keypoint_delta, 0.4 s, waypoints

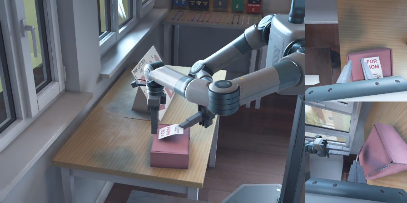R 136 874 1530, -76 15 -63, 12 99 9, 0. L 12 840 1452, 0 100 0, 11 0 99, 34. Base. Camera 1000, 0 44 90, 100 0 0

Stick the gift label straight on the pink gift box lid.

R500500501501505501500497500 L500500499 B500500500
